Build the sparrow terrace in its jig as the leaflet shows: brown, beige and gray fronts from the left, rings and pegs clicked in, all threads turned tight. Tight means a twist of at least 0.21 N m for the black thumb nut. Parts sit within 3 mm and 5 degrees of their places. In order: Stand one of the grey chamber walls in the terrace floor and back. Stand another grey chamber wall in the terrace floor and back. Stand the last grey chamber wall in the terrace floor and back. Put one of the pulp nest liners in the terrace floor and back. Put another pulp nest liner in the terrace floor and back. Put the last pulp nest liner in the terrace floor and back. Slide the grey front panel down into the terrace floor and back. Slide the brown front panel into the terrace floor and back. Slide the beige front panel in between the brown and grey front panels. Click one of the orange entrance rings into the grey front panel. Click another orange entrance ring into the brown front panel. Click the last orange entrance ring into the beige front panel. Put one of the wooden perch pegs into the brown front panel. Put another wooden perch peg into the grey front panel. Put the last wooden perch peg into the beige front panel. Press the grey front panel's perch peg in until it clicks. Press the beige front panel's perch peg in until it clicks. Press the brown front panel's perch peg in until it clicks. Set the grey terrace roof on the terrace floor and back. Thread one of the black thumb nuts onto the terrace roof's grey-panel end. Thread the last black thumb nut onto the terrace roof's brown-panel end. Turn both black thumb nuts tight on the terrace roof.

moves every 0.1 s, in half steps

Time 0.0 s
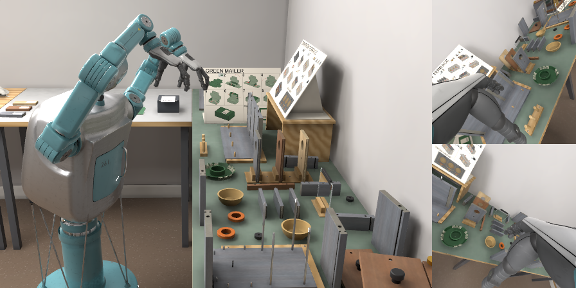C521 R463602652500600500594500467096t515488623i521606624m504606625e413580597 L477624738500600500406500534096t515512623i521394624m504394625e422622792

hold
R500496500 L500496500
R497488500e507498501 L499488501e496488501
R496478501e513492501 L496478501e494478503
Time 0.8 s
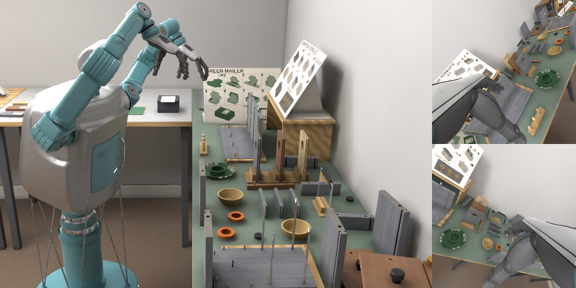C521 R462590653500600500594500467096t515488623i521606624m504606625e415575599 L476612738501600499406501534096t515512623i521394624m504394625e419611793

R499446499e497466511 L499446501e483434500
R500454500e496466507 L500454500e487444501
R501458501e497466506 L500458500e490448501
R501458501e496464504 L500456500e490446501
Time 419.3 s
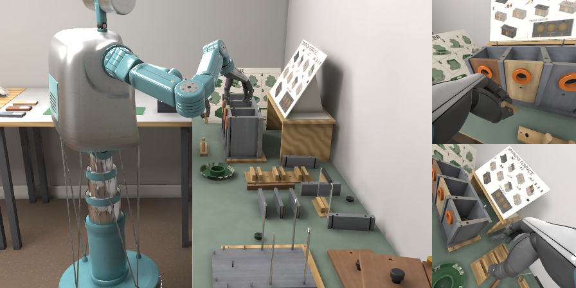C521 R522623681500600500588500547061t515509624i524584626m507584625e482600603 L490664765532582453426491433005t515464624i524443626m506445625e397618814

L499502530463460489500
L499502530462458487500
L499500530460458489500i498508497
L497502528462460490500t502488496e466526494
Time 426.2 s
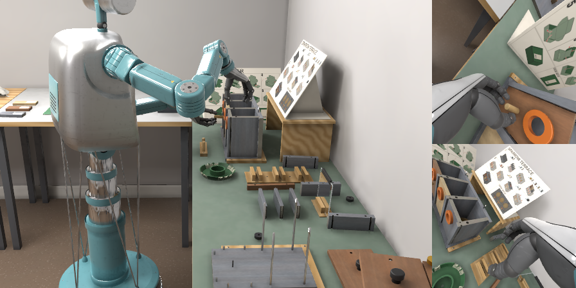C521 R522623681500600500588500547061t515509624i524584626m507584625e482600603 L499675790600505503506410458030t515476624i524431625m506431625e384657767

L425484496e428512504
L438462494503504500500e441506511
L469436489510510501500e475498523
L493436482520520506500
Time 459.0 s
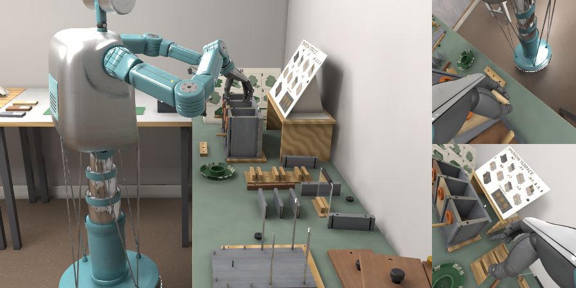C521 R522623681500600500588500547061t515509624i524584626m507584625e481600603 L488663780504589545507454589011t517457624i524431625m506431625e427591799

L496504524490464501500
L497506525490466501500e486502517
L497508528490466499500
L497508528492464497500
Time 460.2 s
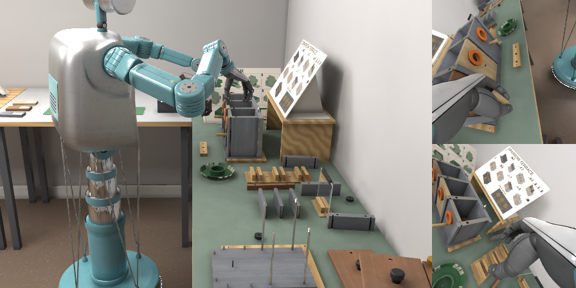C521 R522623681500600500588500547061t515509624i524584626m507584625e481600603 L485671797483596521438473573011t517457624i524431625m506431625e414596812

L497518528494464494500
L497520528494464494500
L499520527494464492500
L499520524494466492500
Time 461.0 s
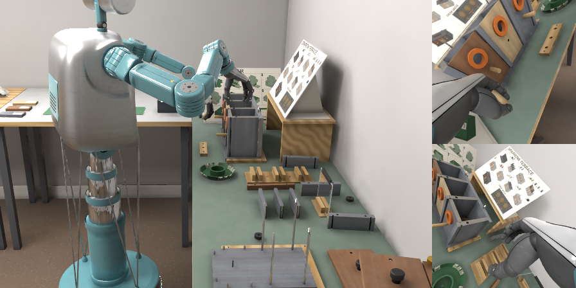C521 R522623681500600500588500547061t515509624i524584626m507584625e481600603 L485679806486599506408485536011t517457624i524431625m506431625e405600818

L511536520497466492500e499508499
L516538518499464490500e503512494
L517542520499464490500e507516490
L518544518500464489500
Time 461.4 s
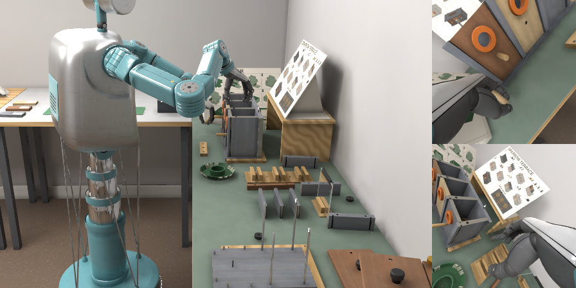C521 R522623681500600500588500547061t515509624i524584626m507584625e482600603 L489689811493600501401493508011t517457624i524431625m506431625e405603816

L518542516501466490500
L511526509500480494500
L506510503500492497500
hold
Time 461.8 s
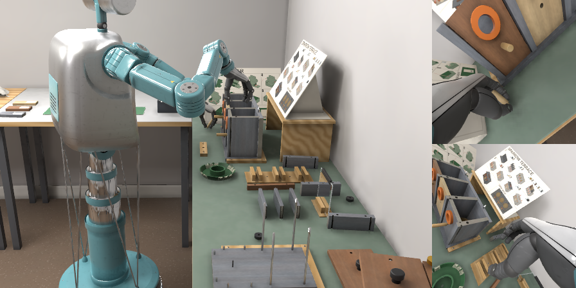C521 R522623681500600500588500547061t515509624i524584626m507584625e482600603 L491693812497600500400497495011t517457624i524431625m506431625e407606814

L499500501500500500500
hold
hold
L500500500
L500502500
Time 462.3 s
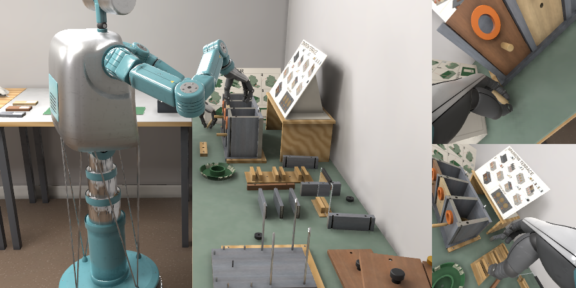C521 R522623681500600500588500547061t515509624i524584626m507584625e482600603 L491693813496600500400496496011t517457624i524431625m506431625e407606814

L500504500
L500506500
L500506500
hold
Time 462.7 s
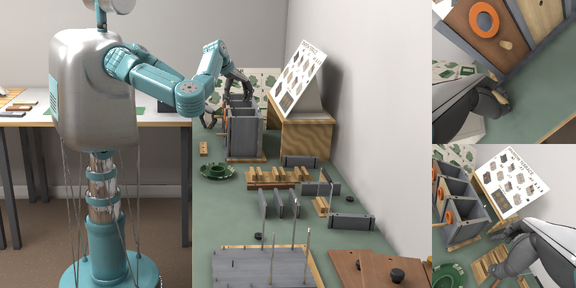C521 R522623681500600500588500547061t515509624i524584626m507584625e482600603 L491694813496600500400496496011t517457624i524431625m506431625e408606814

hold
hold
Lt499505500
hold
Lt499506501
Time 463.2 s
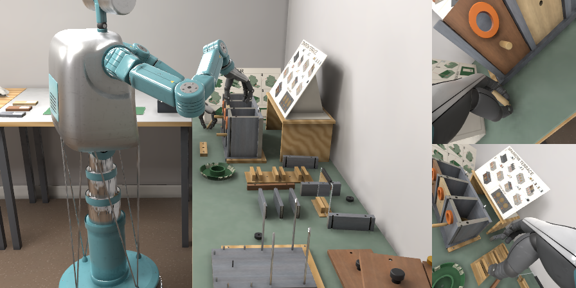C521 R522623681500600500588500547061t515509624i524584626m507584625e482600603 L491694813496600500400496496015t517461624i524431625m506431625e408607814

Lt499506501
hold
hold
hold
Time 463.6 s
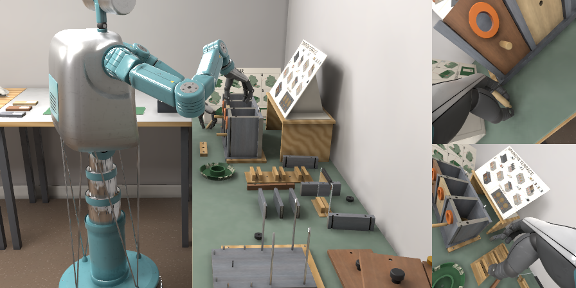C521 R522623681500600500588500547061t515509624i524584626m507584625e482600603 L491694813496600500400496496020t516465624i524431625m506431625e408607814

hold
hold
L503498500
L503496500
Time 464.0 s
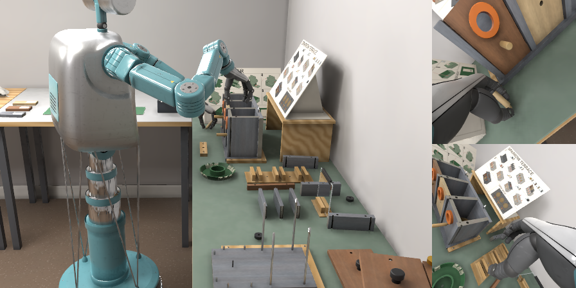C521 R522623681500600500588500547061t515509624i524584626m507584625e482600603 L491694813496600500400496496020t516466624i524431625m506431625e408607814

L506492500
L506490500
L507490501
L507490501
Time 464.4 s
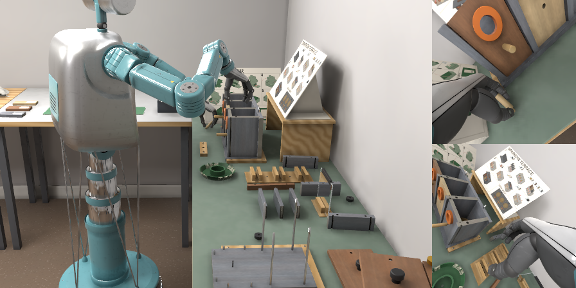C521 R522623681500600500588500547061t515509624i524584626m507584625e482600603 L492692813496600500400496496020t516466624i524431625m506431625e408606814

L507490501
L504492501
hold
L500498500
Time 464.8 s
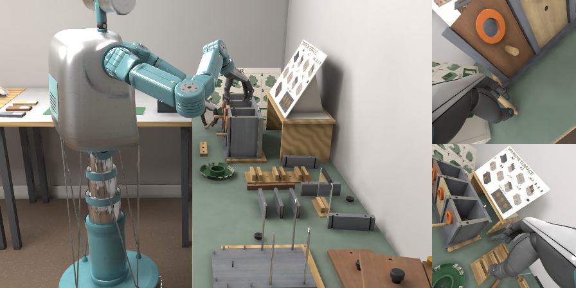C521 R522623681500600500588500547061t515509624i524584626m507584625e482600603 L493691813496600500400496496020t516466624i524431625m506431625e408605814

hold
L500500500
hold
L500500500
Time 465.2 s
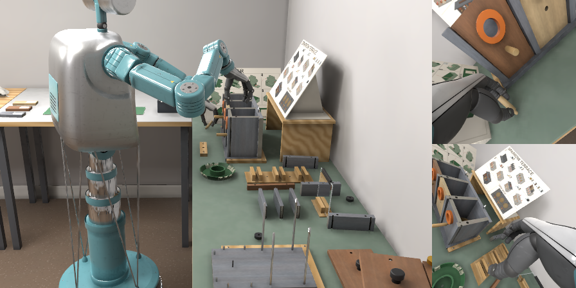C521 R522623681500600500588500547061t515509624i524584626m507584625e482600603 L493691813496600500400496496020t516466624i524431625m506431625e408605814

L497496500
L494494500500500497500
L494492500
L494492500
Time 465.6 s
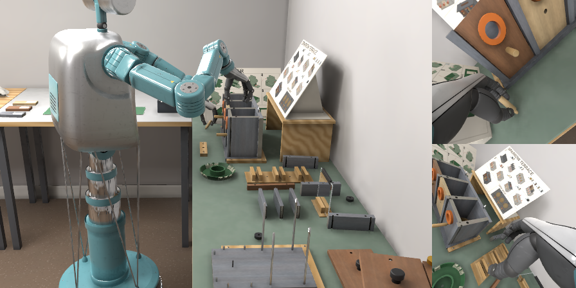C521 R522623681500600500588500547061t515509624i524584626m507584625e482600603 L492689813498600500400498496020t516466624i524431625m506431625e407604815

L493490499500500497500
L492492500
L492494500
L494496500499500499500
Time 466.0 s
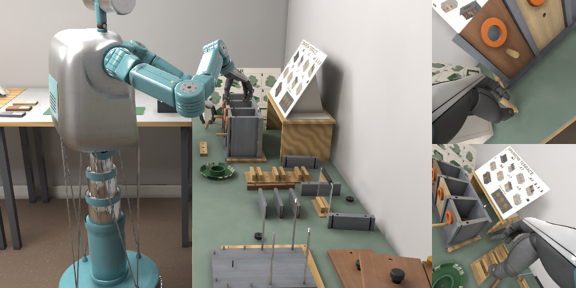C521 R522623681500600500588500547061t515509624i524584626m507584625e482600603 L490688813499600500400499496020t516466624i524431625m506431625e405603817

L497496500
hold
L499498499501500499500
hold
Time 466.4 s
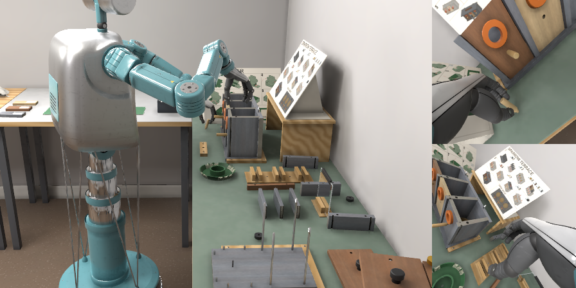C521 R522623681500600500588500547061t515509624i524584626m507584625e482600603 L490687813500600500400500496020t516466624i524431625m506431625e404603817

L500500500
hold
hold
hold
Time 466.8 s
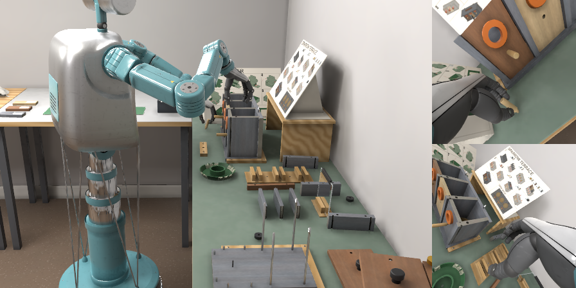C521 R522623681500600500588500547061t515509624i524584626m507584625e482600603 L490687813500600500400500496020t516466624i524431625m506431625e404603817

L497500500
L496500499
L494500497
L494502497
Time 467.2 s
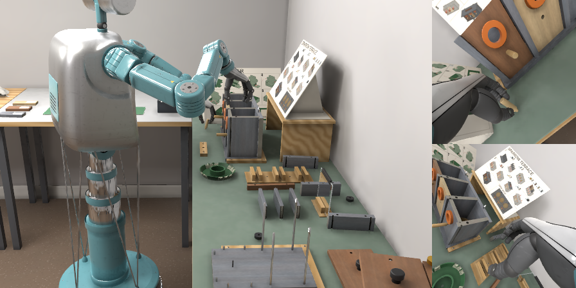C521 R522623681500600500588500547061t515509624i524584626m507584625e482600603 L489687812500600500400500496020t516466624i524431625m506431625e403603818

hold
hold
hold
Lt500504500i498503500m498503501
hold
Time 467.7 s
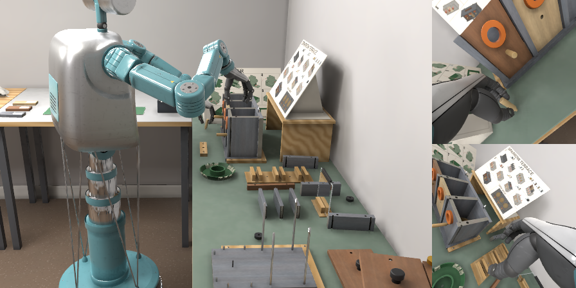C521 R522623681500600500588500547061t515509624i524584626m507584625e482600603 L489688812500600500400500496020t516466624i523431625m505431626e403603818

Li498503500m498503501
Lt500502500i499503500m500505500
Li500503500m500505499
Li500503500m500505499
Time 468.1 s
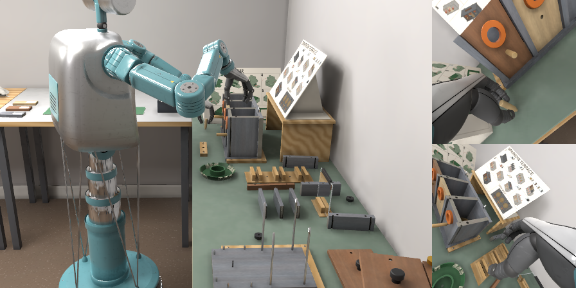C521 R522623681500600500588500547061t515509624i524584626m507584625e482600603 L489688812500600500400500496019t516470624i521435625m504437626e403603818

Li500503500m500504499
Li500503500
hold
hold
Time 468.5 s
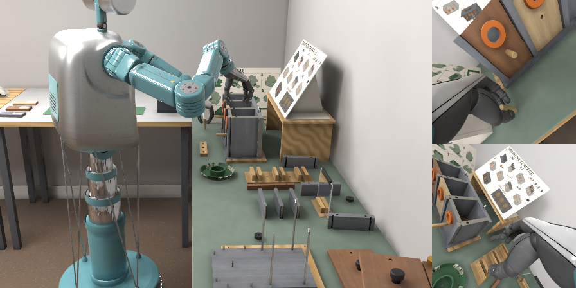C521 R522623681500600500588500547061t515509624i524584626m507584625e482600603 L489688812500600500400500496015t516470624i521439625m504441625e403603818

hold
hold
hold
hold
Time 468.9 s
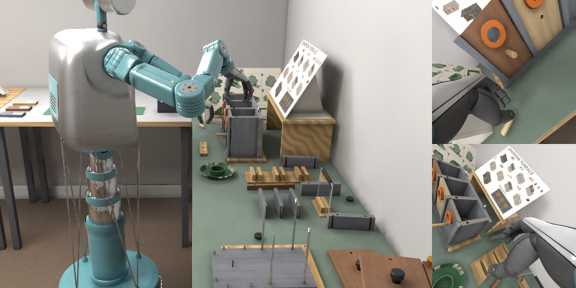C521 R522623681500600500588500547061t515509624i524584626m507584625e482600603 L489688812500600500400500496015t516470624i521439625m504441625e403603818

hold
L497500503500492500500t500504500i502493500m502492500
L496502507500484500500t500506500i502492500m502490500e499498501
L496502510499482501500i502493500
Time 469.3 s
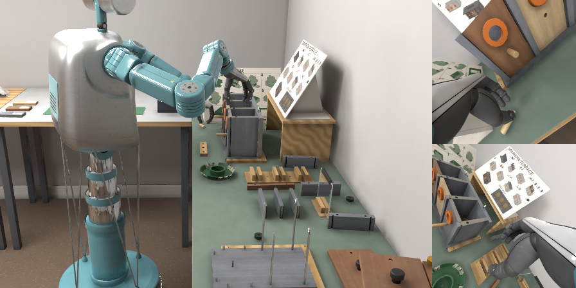C521 R522623681500600500588500547061t515509624i524584626m507584625e482600603 L489688813500600500400500490023t516473624i523434625m505435625e403603818

L497502508500482500500m501496500
L497502508500482500500
L494502508500482500500
L496502510500480500500
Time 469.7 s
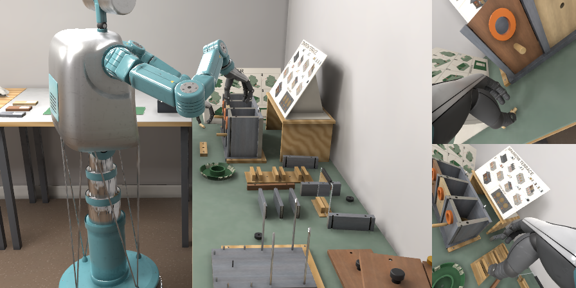C521 R522623681500600500588500547061t515509624i524584626m507584625e482600603 L488688815500600500403500477030t515476624i524431625m506431625e402604818

L496502510500480500500
L496504510500482500500
L496504510500482500500
L497506508500482500500
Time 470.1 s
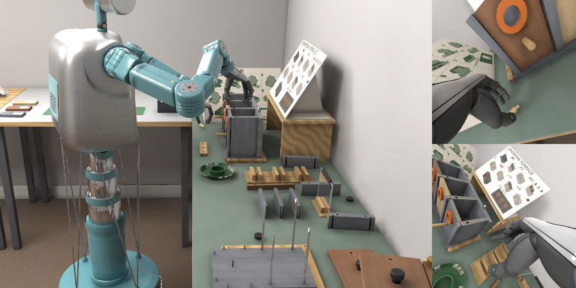C521 R522623681500600500588500547061t515509624i524584626m507584625e482600603 L487689817500600500407500464030t515476624i524431625m506431625e401606818

L497508506500484500500
L497516503
L499524501
L500528500
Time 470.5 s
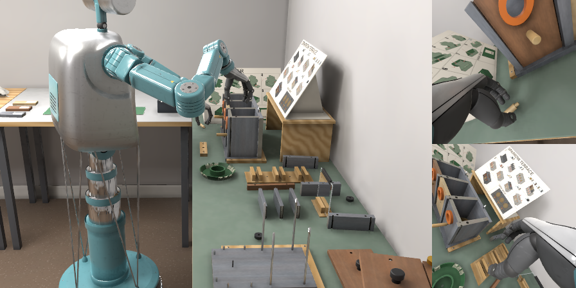C521 R522623681500600500588500547061t515509624i524584626m507584625e482600603 L486692818500600500410500457030t515476624i524431625m506431625e401608817

L500524500
L501514499
L500506500
hold
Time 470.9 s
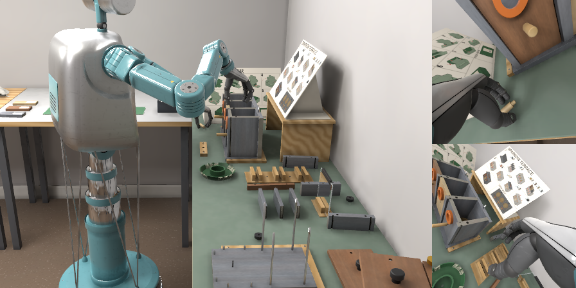C521 R522623681500600500588500547061t515509624i524584626m507584625e482600603 L487695818500600500410500457030t515476624i524431625m506431625e402610816

hold
Lt500494500i500505500m500505500
hold
Li500505500m500505500
Lt500494500i500505500m500505500
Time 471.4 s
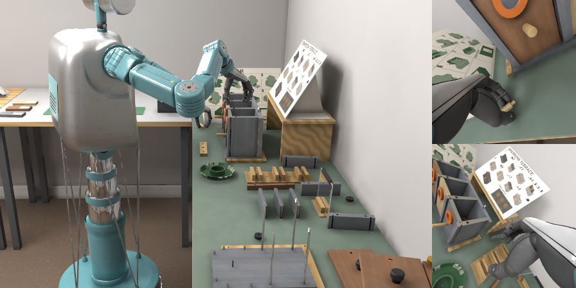C521 R522623681500600500588500547061t515509624i524584626m507584625e482600603 L487695818500600500410500457022t515473625i524436625m506436625e402610816

Lt500494500i500505500m500505500
Lt500494500i500505500m500505500
Lt500493499i500505500m500505500
Lt500492499i500505500m500505500
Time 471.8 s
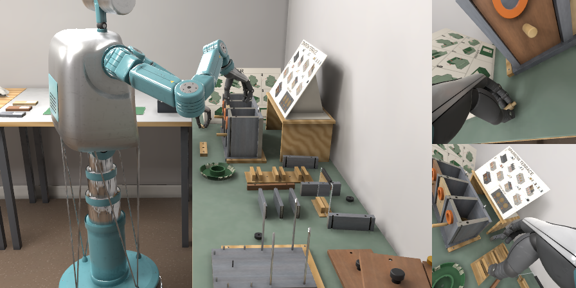C521 R522623681500600500588500547061t515509624i524584626m507584625e482600603 L487695818500600500410500457012t515469625i524442626m506442626e402610816

Lt500492499i500506500m500505500
Lt500496499i500502499m500501499
Lt501492497i499503498m500502498
Lt501487496i499504498m500504497
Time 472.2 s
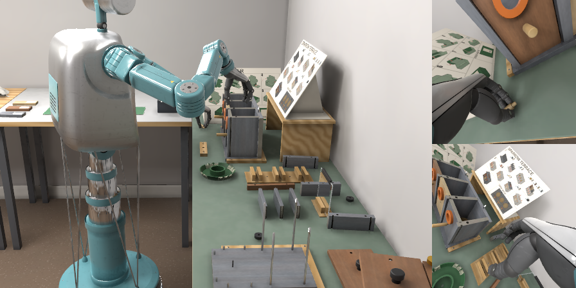C521 R522623681500600500588500547061t515509624i524584626m507584625e482600603 L487695818500600500410500457010t515468625i524443625m507443625e402610816

L499496501
L499482501i499505498m499505498
L500468500
L500464500e494474511
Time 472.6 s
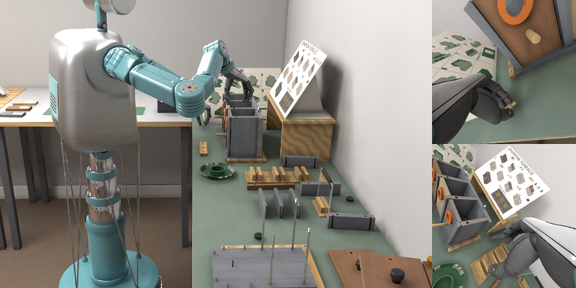C521 R522623681500600500588500547061t515509624i524584626m507584625e482600603 L486691818500600500410500457009t515467625i524443625m506443625e401609817

L500472500
L500486500
hold
hold
hold
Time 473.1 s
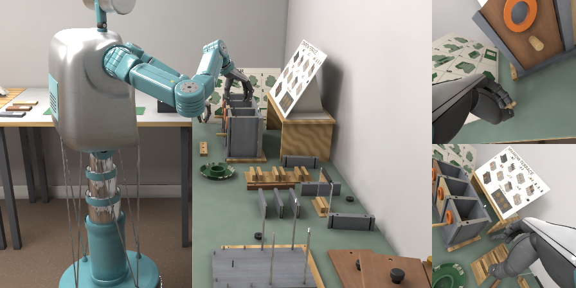C521 R522623681500600500588500547061t515509624i524584626m507584625e481600603 L486688818500600500410500457009t515467625i524443625m506443625e400606818

L500474500
L501446499500498500500
L503424486499488501500
L504418470496478501500
